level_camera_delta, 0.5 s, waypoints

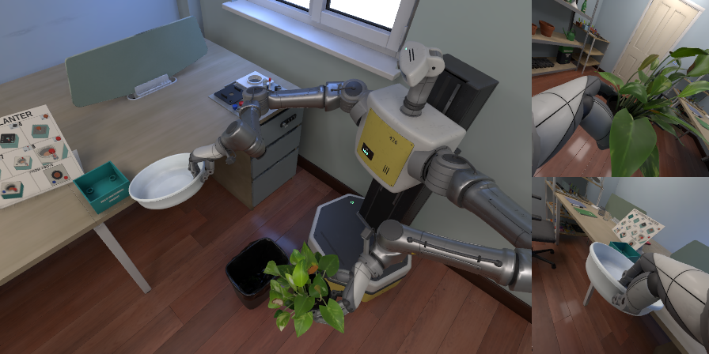R -224 799 694, -20 97 -16, -97 -18 15, 0, tips 17 41 133, 25 55 135, 6 54 134, -11 53 132. L 122 749 273, -90 43 6, 7 0 100, 71, tips 12 -9 134, 25 -99 137, 8 -92 135, -11 -47 60. Base. Camera 1681, 1 75 66, 100 -1 0

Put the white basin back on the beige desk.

R433439596506498509501t496536482i493472484m500495497r500491495 L500499500500500500485t493484498i500500500m500514497r500500500 B500500500
